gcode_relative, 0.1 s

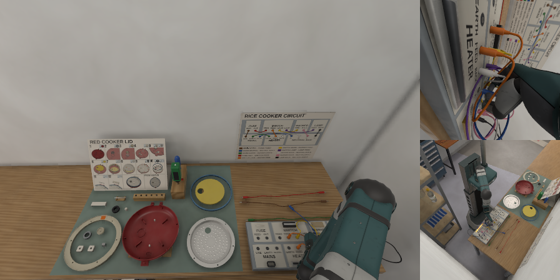R 405 -273 51, 19 -80 -56, 98 20 4, 0, tips 17 35 107, 18 55 109, 7 45 62. Base. Camera 23 182 959, 74 8 -66, 10 -99 0

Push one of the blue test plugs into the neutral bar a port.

G91 G1 X0.0 Y0.2 Z-1.1 A1.4 B0.2 C-0.5 S0.4
